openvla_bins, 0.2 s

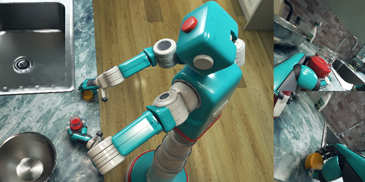R -191 15 1167, -22 53 82, -97 -23 -11, 33, tips 10 8 82, 16 49 83, 3 52 83, -8 48 80, -18 46 72. L -217 108 1066, -29 -84 47, 95 -19 24, 24, tips 10 -11 81, 14 -47 82, 2 -44 82, -8 -46 79, -18 -53 72. Camera 1046, 9 -51 -85

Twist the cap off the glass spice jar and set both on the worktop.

128 128 128 128 128 128 74 129 128 128 128 128 128 128 128 128 128 128 128 128 128 128 128 128 128 128 128 128 37 128 128 128 128 128 128 128 128 128 128 128 128 128 128 128
